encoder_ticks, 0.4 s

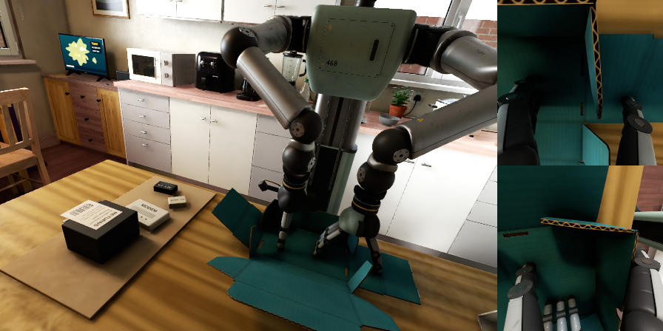R joints 83 11 -118 79 -64 8 -22, 476 -56 850, -19 0 -98, -98 -3 19, 126, tips 0 -79 143, 23 74 147, 0 73 147, -23 74 147. L joints 79 23 -112 88 -59 -13 61, 521 113 838, 8 -2 -100, 4 100 -2, 126, tips 0 76 145, 23 -74 147, 0 -74 146, -23 -74 147. Torso joints 843. Base. Camera 1093 13 1313, -86 -29 -43, -36 93 9
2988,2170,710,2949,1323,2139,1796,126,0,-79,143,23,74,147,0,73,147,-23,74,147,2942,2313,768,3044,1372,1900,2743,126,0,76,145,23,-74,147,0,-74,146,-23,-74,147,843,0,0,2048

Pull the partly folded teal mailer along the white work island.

2968,2219,724,3093,1320,2070,1889,120,0,-71,146,23,73,148,0,73,147,-23,74,147,2922,2336,750,3170,1363,1822,2814,111,0,59,150,23,-49,153,0,-73,147,-23,-74,147,842,0,0,2048
